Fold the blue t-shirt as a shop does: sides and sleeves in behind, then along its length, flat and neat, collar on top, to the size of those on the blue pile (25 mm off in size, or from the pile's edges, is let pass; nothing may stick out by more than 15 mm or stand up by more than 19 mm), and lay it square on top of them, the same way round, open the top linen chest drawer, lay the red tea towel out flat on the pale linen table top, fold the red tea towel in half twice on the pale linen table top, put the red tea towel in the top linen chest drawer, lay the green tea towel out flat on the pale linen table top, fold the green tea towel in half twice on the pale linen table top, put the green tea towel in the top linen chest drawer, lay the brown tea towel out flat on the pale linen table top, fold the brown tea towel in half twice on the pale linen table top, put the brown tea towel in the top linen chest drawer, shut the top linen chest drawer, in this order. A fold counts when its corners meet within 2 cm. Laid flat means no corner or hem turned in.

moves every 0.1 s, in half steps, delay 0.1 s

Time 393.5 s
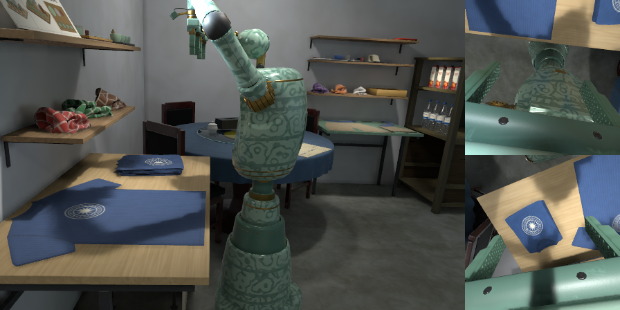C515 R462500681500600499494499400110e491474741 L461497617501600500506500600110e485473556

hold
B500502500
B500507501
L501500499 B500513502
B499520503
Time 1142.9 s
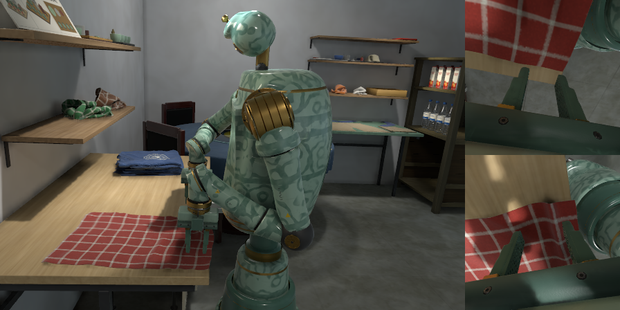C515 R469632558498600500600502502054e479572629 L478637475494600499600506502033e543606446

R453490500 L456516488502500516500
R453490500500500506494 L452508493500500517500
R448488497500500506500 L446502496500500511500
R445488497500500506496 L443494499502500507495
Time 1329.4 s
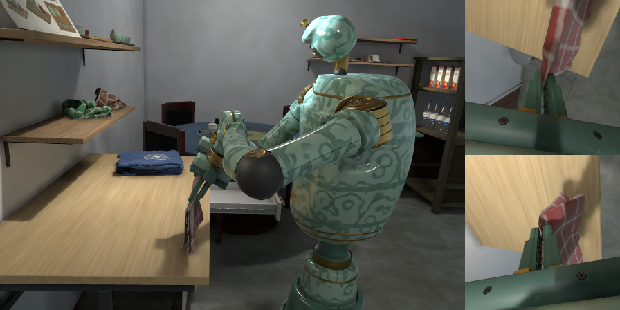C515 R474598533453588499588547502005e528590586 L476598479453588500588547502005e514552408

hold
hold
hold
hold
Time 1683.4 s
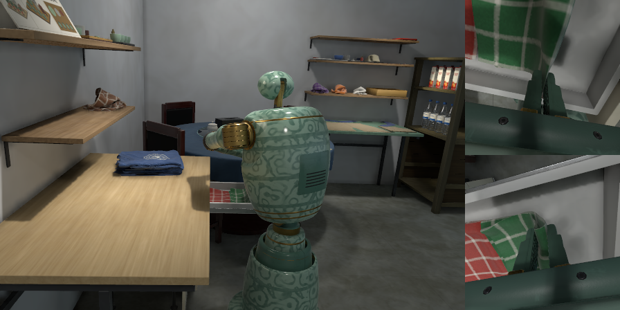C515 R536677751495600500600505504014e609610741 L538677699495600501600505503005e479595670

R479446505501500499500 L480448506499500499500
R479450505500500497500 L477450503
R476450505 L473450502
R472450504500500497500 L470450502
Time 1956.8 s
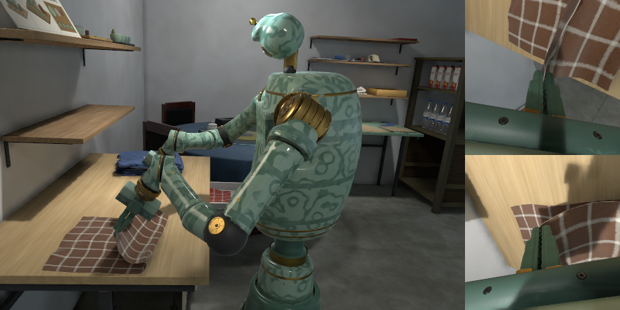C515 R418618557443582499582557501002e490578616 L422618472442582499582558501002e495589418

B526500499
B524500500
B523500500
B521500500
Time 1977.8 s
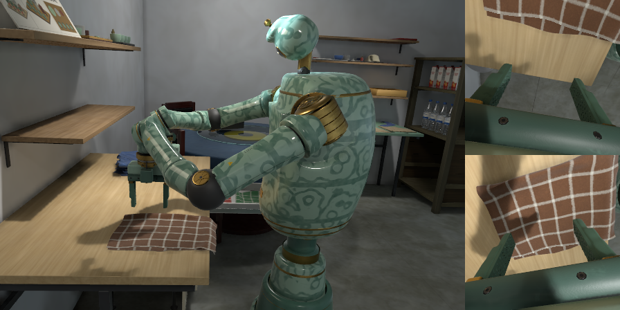C515 R446606546500600500600500502081e487559606 L448606490500600500600500502081e492570436

L501498501 B461472501
B462473501
B467476501
B473480500
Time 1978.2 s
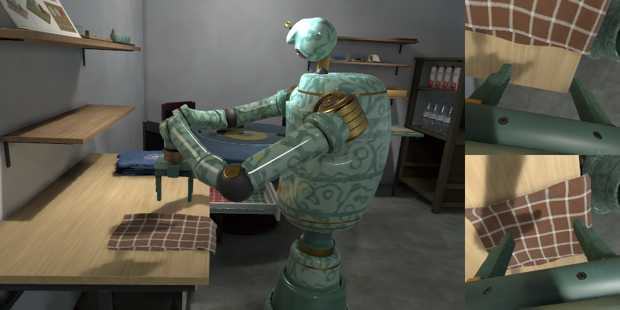C515 R462606557500600500600500502081e502559617 L464606501500600500600500502081e508569448

B482487500
hold
hold
hold
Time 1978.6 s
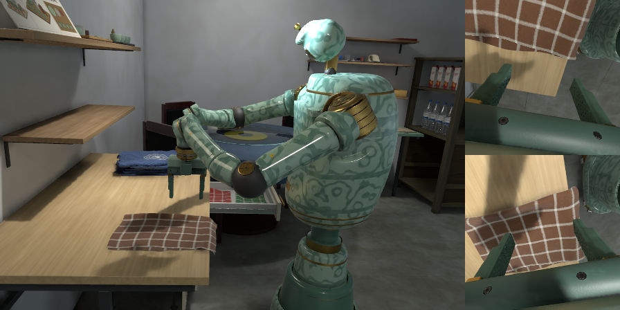C515 R467606561500600500600500502081e507559620 L468606505500600500600500502081e512569451

hold
hold
hold
hold
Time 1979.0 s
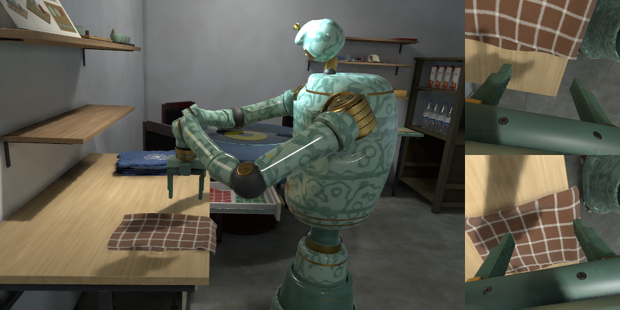C515 R467606561500600500600500502081e507559620 L468606505500600500600500502081e512569451

R513508498500500511497 L511508500500500511497
R525516499499500521500 L526516502499500521500
R534522499499500527497 L533522501499500527497
R532522498499500527500 L530522501499500527497
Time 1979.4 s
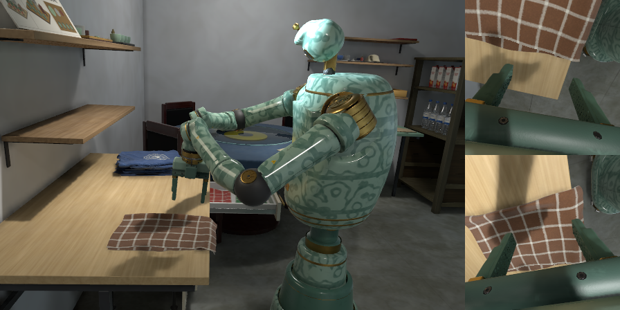C515 R471609560487599500599513502076e510563624 L472609505487599500599513502077e517575448

R531524499499500527500 L528526499499500527500
R531524499499500524497 L530526501498500526500
R531526499499500524500 L531526502498500526500
R531528499499502527500 L530526501499500527497e549540486
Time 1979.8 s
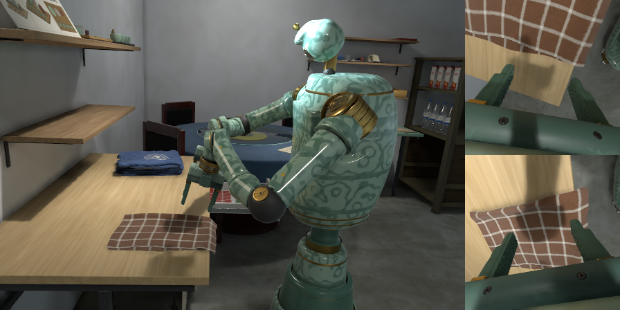C515 R477614560469595499595531502073e516569629 L478614505468595499595532502075e526583444

R531528499499502527500 L530528501499500527500
R531528499499500527500 L531530499499500527500
R533528501499500527500 L533530501499500527500
R535532500499500527497 L534532499499500527500
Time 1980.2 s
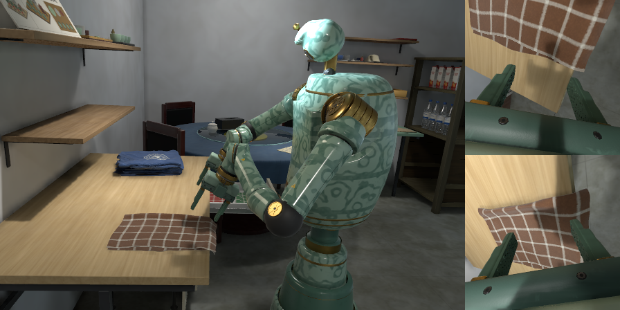C515 R483620560451587499587549502073e523576632 L484621505451587499587549502072e536590440

R537534502501500528500 L537534499499500530500
R538536500501500528497 L537536499499500530497
R535536500499500530500 L535536500499500530500
R531536499498500528500 L533536501498500528500
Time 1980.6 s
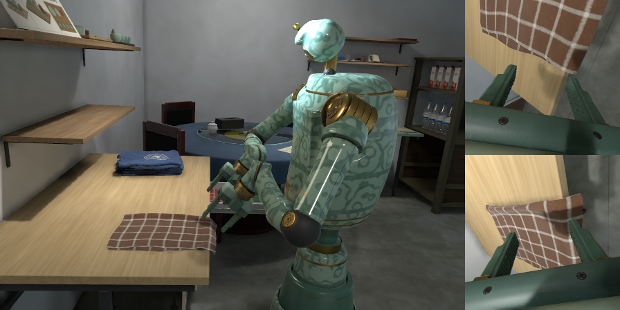C515 R491628560434575499575567502069e532584633 L492628505433574498574567502069e546593436

R524534501499500527500 L524536501499500527500
R517534500499500527500 L517534500501500528500
R511534500501500525500 L510532498501502525500
R506534500501500523497 L506534500499502521497
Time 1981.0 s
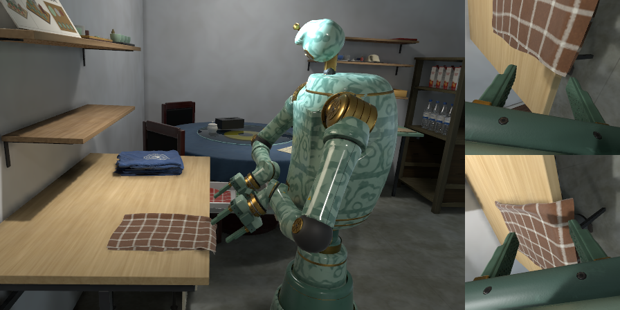C515 R495636560420560499560580501069e537589632 L496635505420560499560580502069e551595435

R503532500501500520500 L503532500498500520500
R503532500499500518500e505512486 L503532500499500518500
R503532500499500518500 L503532500499500518500
R501532501499500518500 L501532501501500520500
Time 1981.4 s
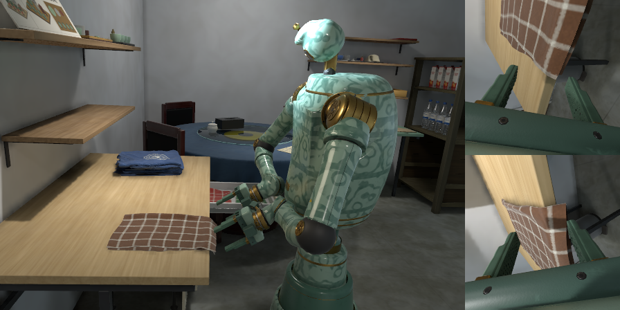C515 R496642560412548498548588501066e539592629 L497643505412548498548588501066e553597437

R500532500499500518500 L501530501501500520500
R500528500500500517497 L500528500500500517497
R500518500500500511500 L500518500500500511497
hold
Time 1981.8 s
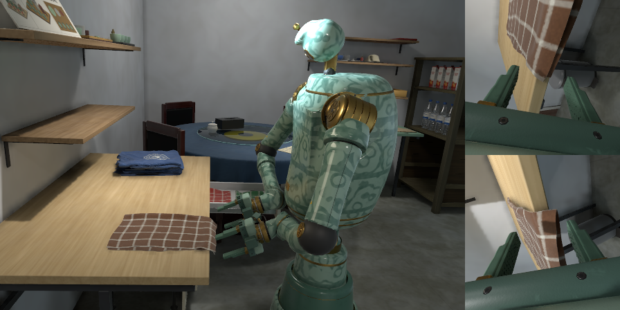C515 R496648560407537498537593501063e542595626 L497648506407537498537593501063e555599441

hold
hold
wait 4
R500500503
hold
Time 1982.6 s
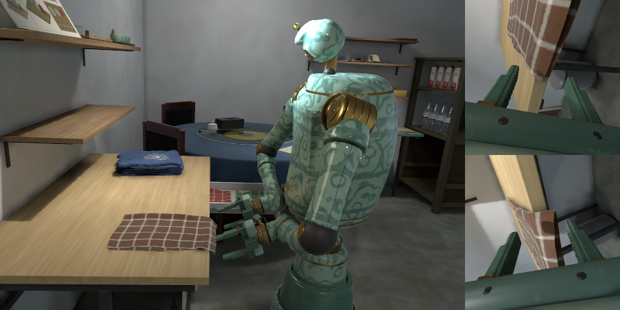C515 R496648560407537498537593501063e542595626 L497648505407537498537593501063e555599441

hold
hold
R487502499 L490500499e486494500
R476506499 L479502499
R470508499 L475502501
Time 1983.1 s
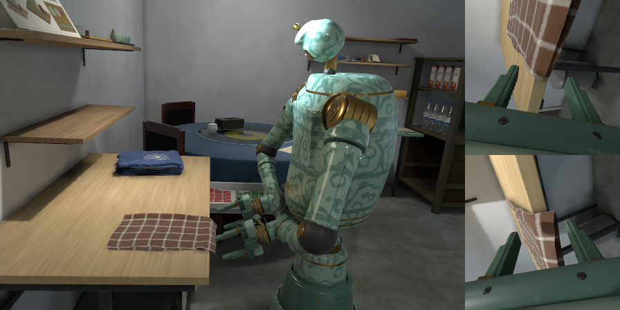C515 R494649560407537498537593501063e541594625 L495648505407537498537593501063e553599441

R472510498 L475502501
R472508498 L476502502
R473506499500500500493 L477502501500500500493
R482498502e483492498 L484498499
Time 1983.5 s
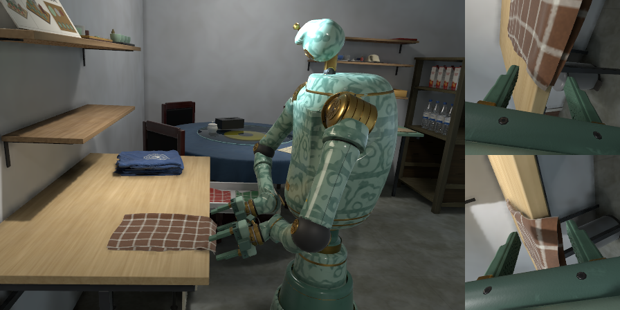C515 R488651560407537498537593501062e538594624 L490649506407537498537593501063e550598442

R492490500499500499494 L493494499500500500495
R496484499 L497492500
R497484500500500500493 L497494500500500500492
R499488501 L497494500
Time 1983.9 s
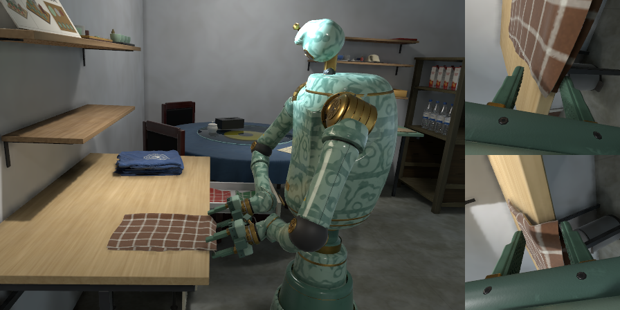C515 R485649560407538498538593500042e536592624 L488648505407537498537593501042e550598442

R500492500500500500493 L500494500500500500493
R503494500 L503494500
R503494500500500500492 L506496500500500500492
R503494500 L504496501
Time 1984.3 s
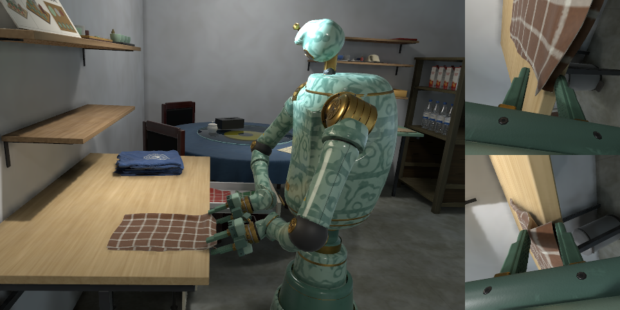C515 R486647560407538498538593501028e536592625 L488647505407537498537593501027e550598441

R503496500500500500493 L503496500500500500493
R504500501 L503498500
R504502501500500500492 L503502500500500500492
R504504498 L504506501
